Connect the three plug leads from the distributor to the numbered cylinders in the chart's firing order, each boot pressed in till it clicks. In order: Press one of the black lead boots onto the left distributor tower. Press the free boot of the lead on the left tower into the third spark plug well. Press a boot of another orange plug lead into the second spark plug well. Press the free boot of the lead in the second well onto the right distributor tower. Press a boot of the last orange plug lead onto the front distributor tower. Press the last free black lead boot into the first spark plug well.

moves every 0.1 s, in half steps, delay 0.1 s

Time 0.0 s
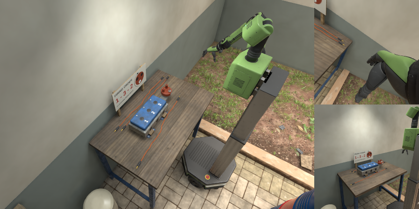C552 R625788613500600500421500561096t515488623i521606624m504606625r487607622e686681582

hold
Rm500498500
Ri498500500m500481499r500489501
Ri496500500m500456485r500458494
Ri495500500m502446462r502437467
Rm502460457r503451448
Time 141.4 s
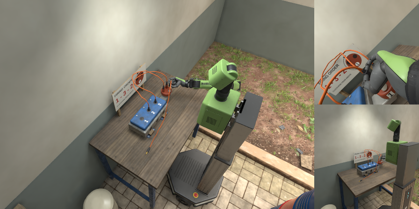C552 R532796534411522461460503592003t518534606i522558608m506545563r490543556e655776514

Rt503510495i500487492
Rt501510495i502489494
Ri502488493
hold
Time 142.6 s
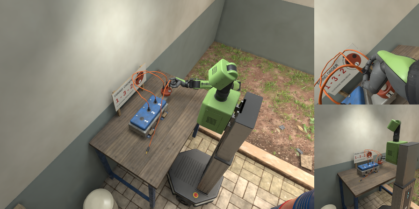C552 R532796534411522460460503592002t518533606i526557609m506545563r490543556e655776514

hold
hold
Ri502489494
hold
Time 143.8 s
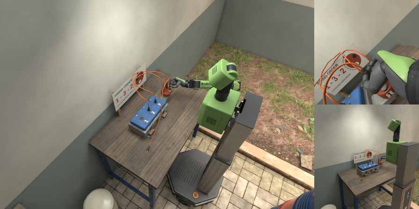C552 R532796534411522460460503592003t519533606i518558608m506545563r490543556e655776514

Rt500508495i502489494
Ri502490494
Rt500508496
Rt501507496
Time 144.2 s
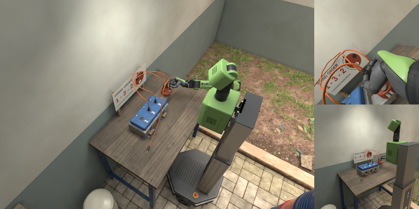C552 R532796534411522460460503592003t518533606i518558608m506545563r490543556e655776514

hold
Ri502490495
hold
hold
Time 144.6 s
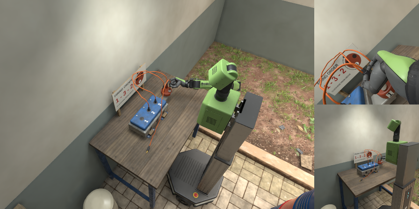C552 R532796534411522460460503592003t518533606i518558608m506545563r490543556e655776514

hold
Rt500507496
R498498499
hold
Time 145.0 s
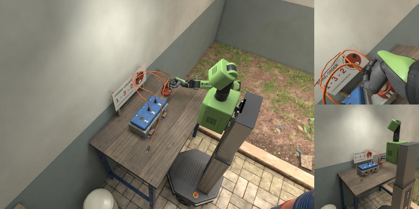C552 R532796534411522460460503592003t518533606i518558608m506545563r490543556e655776514

hold
hold
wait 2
Rt499506496
R499504502
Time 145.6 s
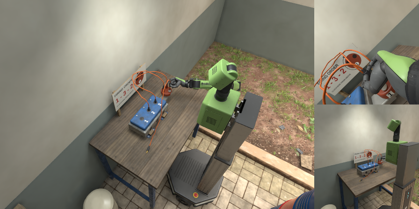C552 R532796534411522460460502592003t518533606i518558608m506545563r490543556e655776514

R502508505500502500500
R502512505500504500500
R502512501500504500500
R500514500500504500500
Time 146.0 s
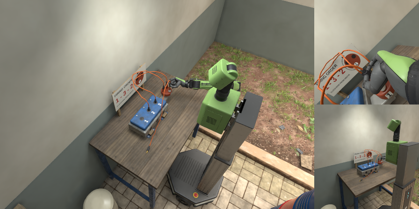C552 R532798535410522462462502592003t516534606i518558609m506545563r490543556e655778512

R500510500
R500510500500502500500
R500510500500502500500
R499510497
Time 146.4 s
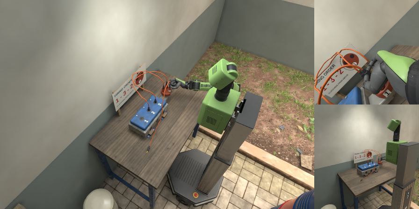C552 R532800535409522464463502593003t517534606i518558609m506545563r490543556e654780510

R501512498498502499500t500508496i502488493
R502512501t501510495i503486492
R502510501500502500500t501512494i503485491
R502508501t500510495i503487492
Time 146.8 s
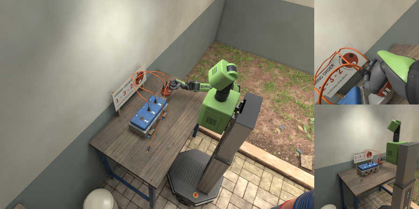C552 R532801535409522464464503593003t517534606i518558608m506545563r490543556e654782509

R503508499500502500500t500511494i503485491
R500506500t500513493i503484489
R500504500500502500500t500509496i503487492m500500499
Rt500506497i502490494
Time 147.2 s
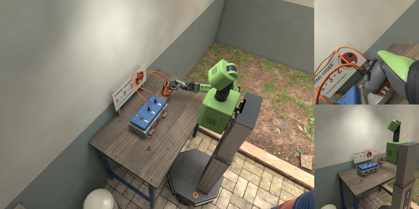C552 R532803535409522465465503594002t517534606i519557608m506545563r490543556e654783508

Rt500508496i502488493
Rt500506497i502490494
Rt500507496m500500501
Rt500506497
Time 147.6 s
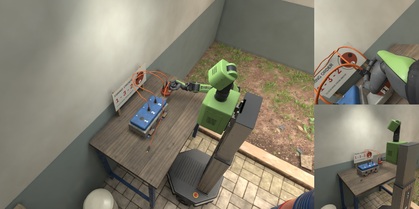C552 R532803535409522466465503594003t517534606i519558609m507545562r490543556e654783508

hold
Rt499507496
Rt499508496i501488493
Rt500509495i502487492
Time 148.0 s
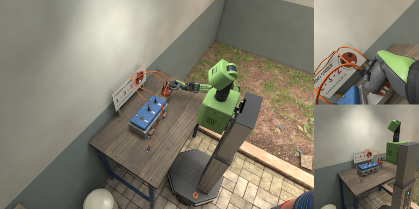C552 R532803535409522466465503594002t517534606i519557609m506545563r490543556e654783508

Rt500510495i503486491
Rt500505497i502490493m500500499
R500502500499500502500
R500508500499502502500
R498514499499504502500
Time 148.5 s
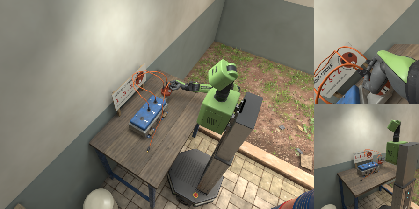C552 R532803535409521465465503594003t517534606i518558608m507545562r490543556e654783507

R499516497500504500500t499507496i502488493m500500501
R499516497500504500500t499509495i503486492
R501518498501504498500t499511495i503485491
R502520501t499512494i503483490
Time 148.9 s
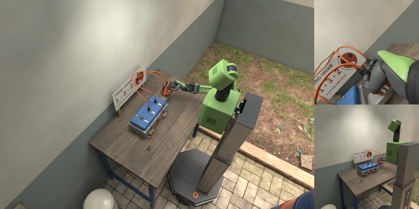C552 R532804534408520467467502594002t518534605i518558607m506545563r490543556e653786505

R504520501t501515492i503483490
R506518502498500499500t501516492i502482490
R506516502
hold
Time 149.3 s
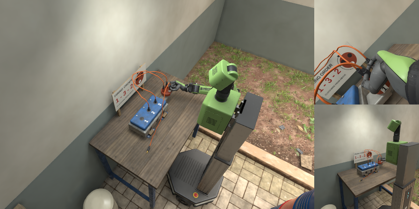C552 R532804534408521467466502594002t519534605i520558607m506545563r490543556e653785505

hold
hold
hold
R502506501
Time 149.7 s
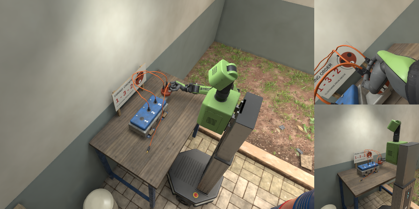C552 R532805534408521467466502594002t519534605i519558608m506545563r490543556e653786505

R500504500500500500500
R500500500
R500496500
hold
Rt502512494i502485491m500500499
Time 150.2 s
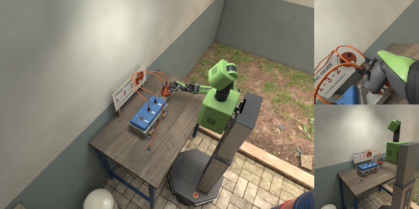C552 R532805534408521467466502594002t518534605i519558608m506545563r490543556e653785505

Rt501507496i501489494r500500499
Rt501506497i501491495
R501498498t501505498i501493497
R501500498t500502499i501497499r500500501
R501502498t500499500i501500500r500500501
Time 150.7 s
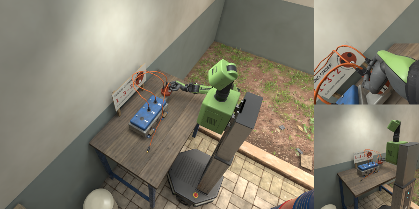C552 R532805534408521467467502594003t518534606i518559609m507545562r490543555e653785504

Rt500498500i500501499
Rt500496500i500502499
Rt500496500i500503499
Rt499492501i499510499m500499505r500498504
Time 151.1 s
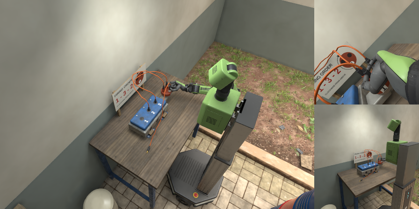C552 R532805534408521467467502594008t518531606i519562608m507545562r490543556e653785504

R500500500t500495500i499508499m500500507r500497506
Rt500497500i499504500m500499509r500497507
Rm500499507r500499506
R509492506500492500500
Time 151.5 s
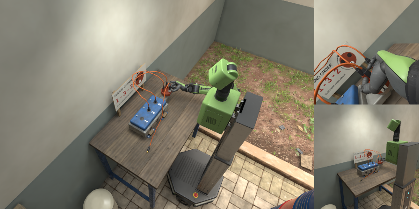C552 R532805534408521467467502594017t517525606i518569608m507544570r490540563e653785504

R522484511501482498500m500500502
R531484514501474498500m500500501r500500501
R535484516500468500500
R531476530500466500500
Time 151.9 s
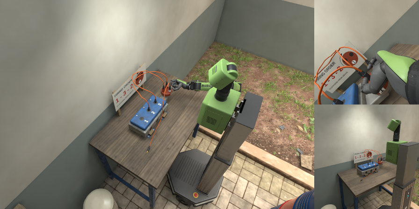C552 R538802536414522455454502589016t517525606i517569608m507544574r490540566e657771516

R524462544504466500500
R501446556510478502500
R476434561517494505500
R455426549523506511500
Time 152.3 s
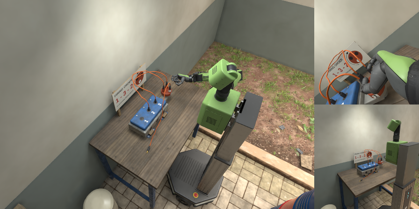C552 R541793545424524440438497578016t517525606i517569608m507544574r490540566e654757529

R443424529526512515500
R438430510528518517500
R439438497526522517500
R442446488523526513500
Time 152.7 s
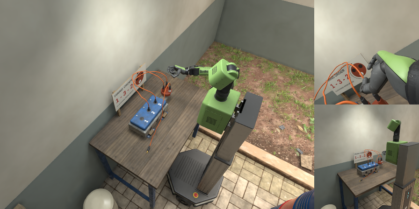C552 R529778552416526453447476581016t517525606i517569608m507544574r490540566e649762529

R445452481522528511500
R449456476520530508500
R455460474517532505500
R458464471513532499500
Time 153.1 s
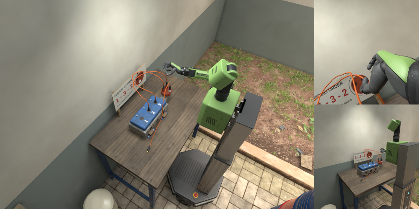C552 R518768549407526475466460585016t517525606i517569608m507544574r490540566e640779522

R462468470509530495500
R466470467504528491500
R466474465501524487500
R468478462498518482500
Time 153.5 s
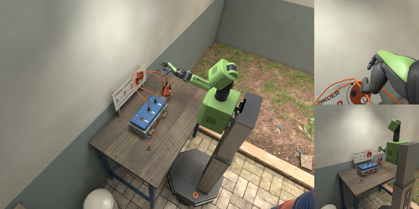C552 R510761543405531497483456588016t517525606i517569608m507544574r490540566e621795509

R469480460495514479500
R470482456495508474500
R472484452494502472500
R472484446495494468500
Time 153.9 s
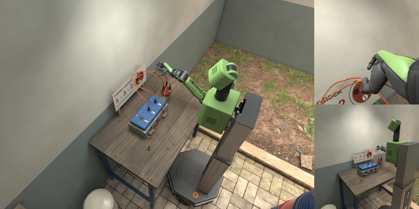C552 R503757535411546504484462591016t517525606i517569608m507544574r490540566e595801497

R473486444496488466500
R473486444496484466500
R476486447498480467500
R481488450501478470500
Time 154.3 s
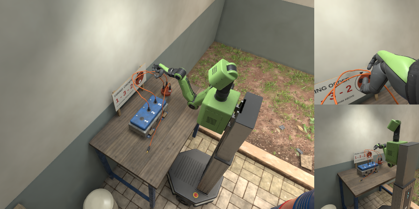C552 R498755523425565495468470590016t517525606i517569608m507544574r490540566e573796490

R484490453500478472500
R488490461501480477500
R491490468501484481500
R495496481500490489500
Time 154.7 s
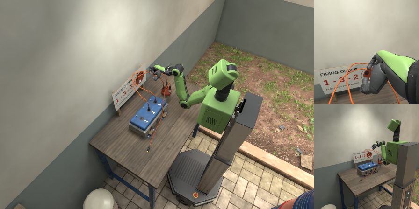C552 R496753514439578486451477584016t517525606i517569608m507544574r490540566e560790487

R498498493
hold
hold
hold
B496500505
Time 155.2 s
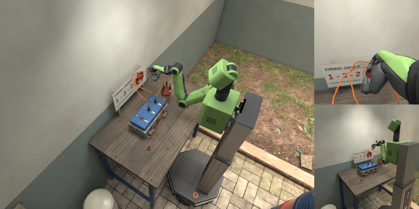C552 R495753512442580484447479582016t517525606i517569608m507544574r490540566e559789486

B487500516
B476499531
R505496493 B466499543
B458498553
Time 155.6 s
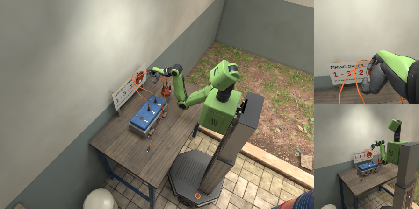C552 R495753502444580480442479579016t517525606i517569608m507544574r490540566e561789478

B451497562
R500500500 B445497570
B442496573
B441496576
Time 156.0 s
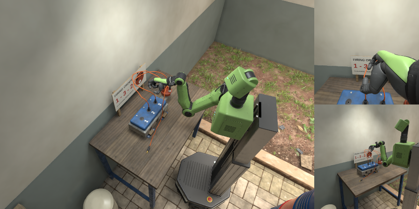C552 R501753471448580470428479566016t517525606i517569608m507544574r490540566e571789459

R503498499 B442496575
B446497570
B452497563
R497502501500500500500 B459498554
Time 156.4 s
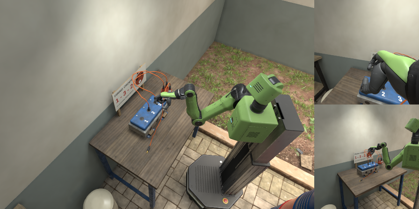C552 R515753438456580459416478549016t517525606i517569608m507544574r490540566e584789442

R496502500 B467498542
R497502501 B477499529
B489499515
R497502503
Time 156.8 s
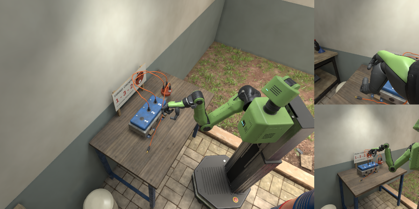C552 R525753422460580455411478539016t517525606i517569608m507544574r490540566e592789436

hold
R496502500
hold
hold
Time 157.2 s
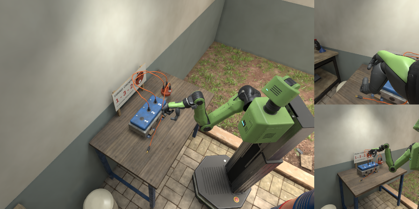C552 R524753423461580455411479539016t517525606i517569608m507544574r490540566e591789436

hold
R498500499500500500500
hold
hold
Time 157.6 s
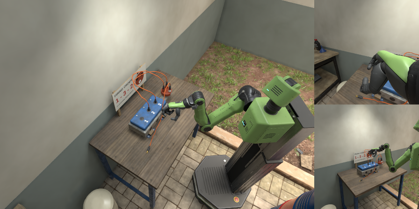C552 R524753422461580455411478539016t517525606i517569608m507544574r490540566e591789436

hold
R486524499502500494500
R471550497505498487500
R459574495507496483500
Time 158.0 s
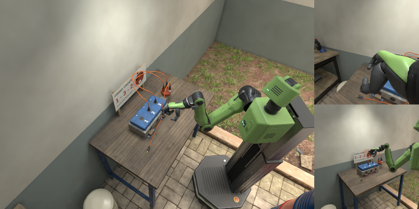C552 R522756422463582455410481539016t517525606i517569608m507544574r490540566e592790436

R454586492507496483500
R451594494507498483500
R453596494507498483500
R455598495506498485500
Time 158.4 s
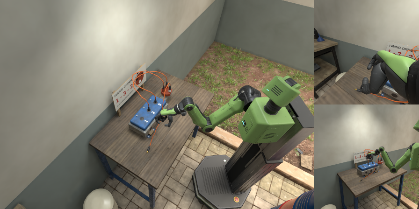C552 R513775421475588459407491536016t517525606i517569608m507544574r490540566e595792437

R457600496504498489500
R458600497506498491500
R460600497505498493500
R460600497504498495500
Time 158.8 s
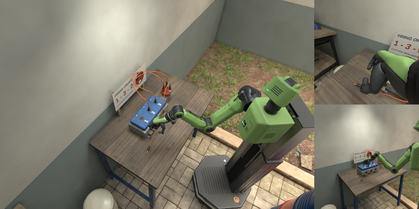C552 R504796419484591461406498533016t517525606i517569608m507544574r490540566e597793437

R462602498504498495500
R467602498
R469602496502500501500
R474600496
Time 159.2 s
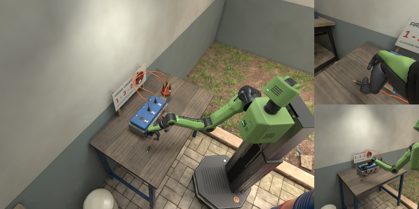C552 R497818418488592463405501532016t517525606i517569608m507544574r490540566e597793437

R478596496
R487580495
R494560493499500502500
R497532497
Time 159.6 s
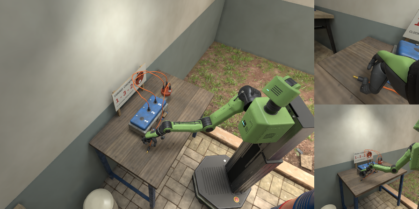C552 R493837417488592463405500532016t517525606i517569608m507544574r490540566e596792437

hold
hold
hold
hold
hold
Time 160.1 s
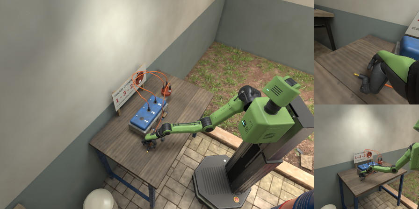C552 R493839417487592463405500532016t517525606i517569608m507544574r490540566e596792437

R500516496
R498532493498500499500
R497536492
R498526495
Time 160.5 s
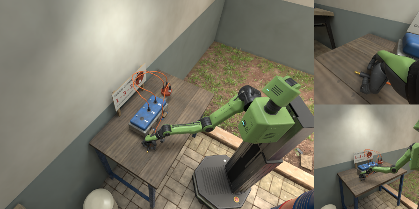C552 R492844416488592463405500532016t517525606i517569608m507544574r490540566e594791437

R500518496
R501512498499500502500
hold
R500504500m500500501
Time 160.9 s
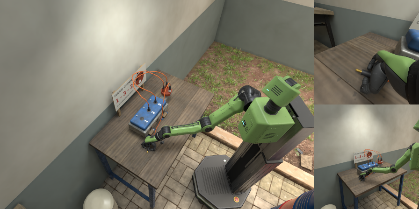C552 R492847415487592462405500532016t517525606i517569608m507544573r490540566e594791437

hold
Rt500505500i500495500
hold
Ri500495500
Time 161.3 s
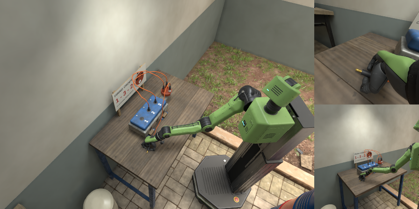C552 R492847415487592462405500532011t518528606i517565608m507543574r490540566e594791437

Rt500502500i501495500
Ri501495500
Rt500502500i501495500
Rt499497500i500495500
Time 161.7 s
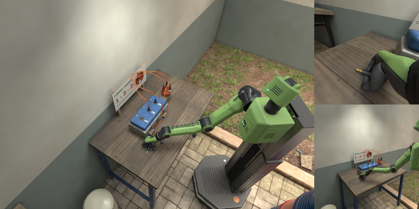C552 R492847415487592462405500532006t518530606i519559608m507544574r490540566e594791437

Ri500495500
Rt500505498i500496497
Rt502516494i503489492m500500498r500500498
Rt503524488i504483486m500500497r500500497
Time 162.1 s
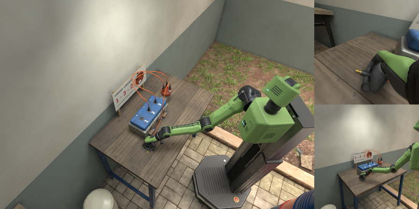C552 R492847415487592462405500532004t518530606i521556607m507544574r490540565e594791437

Rt503524487i502481486m500500497r500500497
Rt504524487i500480486m500500497r500500497
Rt504520489i503480487m500500497r500500497
Rt504522487i504478485m500500497r500500497
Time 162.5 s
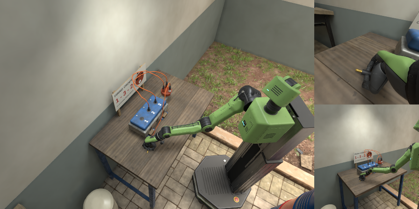C552 R492847415487592462405500532002t517533606i519557607m507544569r490540561e594791437

Rt504522486i505478484m500500497r500501497
Rm500500497r500501497
R500498500m500500497
R500476500503496499500
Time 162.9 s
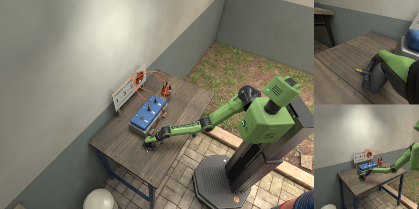C552 R492847415487592462405500532001t517534606i519557608m507544565r490541557e594791437

R497448497509490499500t503521487i504479486m500501498r500501499
R493420495514482503500t503517490i504483489m500501498r500501498
R489404496518478509500t502513493i503486492m500501497
R483398500518478514500t501509494i502488493m500501498r500501498
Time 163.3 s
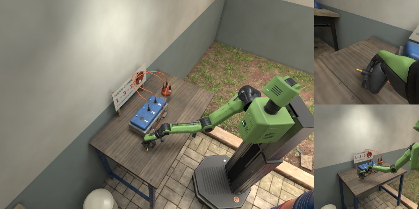C552 R491832415488595469402495521002t518533606i518557608m507545562r490542556e594791436

R477398504519478516500
R475398509522480520500m500500501r500501500
R473400513521480523500
R473402515523482524500t501509495
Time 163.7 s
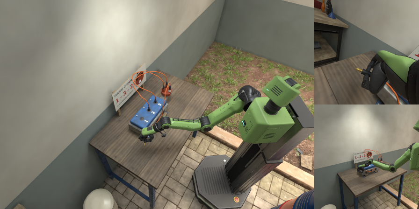C552 R486811418479596482402479504003t518534606i518558608m507545562r490543555e590788436

R472406517523484524500
R467412519522486526500
R463416522521488528500
R463418524521490528500
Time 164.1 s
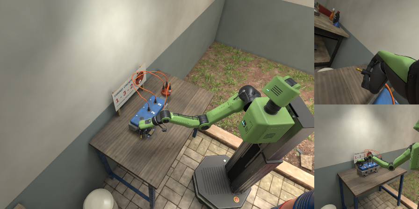C552 R478791422462592495408462489003t518533606i518558608m507545562r490543555e586784437

R462420526523492528500
R464422527524492527500
R464424527524494527500
R465426529526494527500
